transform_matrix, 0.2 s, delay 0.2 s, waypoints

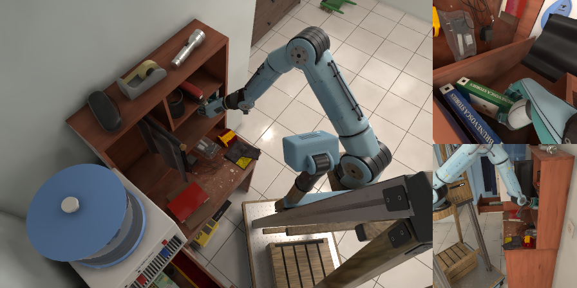R 647 478 278, 75 56 -35, -66 67 -34, 23, tips 15 28 125, 21 70 125, 4 63 125, -13 62 122, -28 62 109. Camera -136 462 1357, 46 -2 -89, -8 -100 -2
matrix: -0.045 -0.660 0.750 0.647 -0.487 0.670 0.560 0.478 -0.872 -0.340 -0.351 0.278; gripper: 0.023; thumb: 0.015 0.028 0.125; index: 0.021 0.070 0.125; middle: 0.004 0.063 0.125; ring: -0.013 0.062 0.122; little: -0.028 0.062 0.109

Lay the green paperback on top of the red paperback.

matrix: -0.036 -0.657 0.753 0.645 -0.486 0.670 0.561 0.478 -0.873 -0.346 -0.343 0.284; gripper: 0.001; thumb: 0.019 0.065 0.108; index: 0.020 0.051 0.120; middle: 0.004 0.055 0.121; ring: -0.012 0.059 0.121; little: -0.028 0.064 0.109
